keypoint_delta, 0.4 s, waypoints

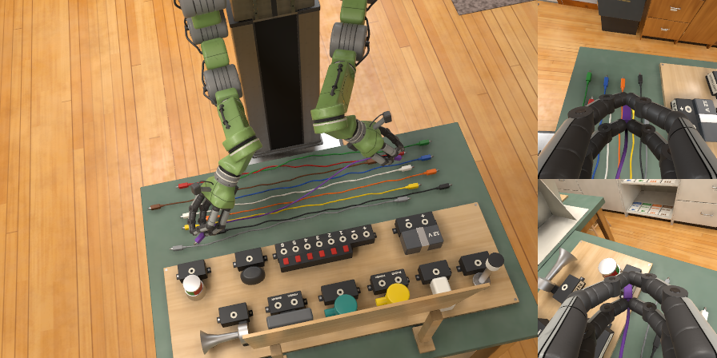R -275 1335 615, -49 68 -55, -63 17 76, 0, tips 18 -2 146, 18 6 147, -18 8 147, -18 -7 147. L 228 1337 825, 69 72 5, 19 -11 -97, 0, tips 18 3 146, 18 -5 147, -18 -8 146, -18 7 146. Base. Camera 1496, -7 87 49, 100 8 0

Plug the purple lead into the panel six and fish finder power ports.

R492442427509528530524535536t500533475i500453458m500452460r500547461 L498441388463531499452535494t500467475i500549457m500545462r500455462 B500500500
